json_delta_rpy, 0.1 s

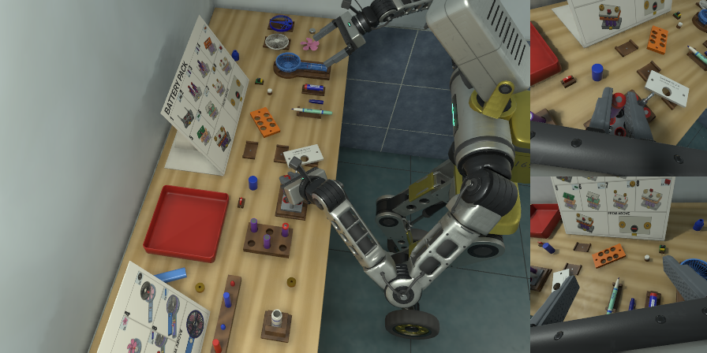R 458 -300 231, 76 30 -57, 37 -93 0, 110. L 504 129 143, 53 -58 -62, -74 -67 0, 17. Base. Camera 428 859 1224, 10 -55 -83, -99 -17 -1

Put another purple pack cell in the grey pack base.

{"left": {"position": {"x": -0.2, "y": 0.3, "z": -10.5}, "rotation": {"roll": 0.4, "pitch": -0.1, "yaw": -0.8}, "grip": 0.08}}
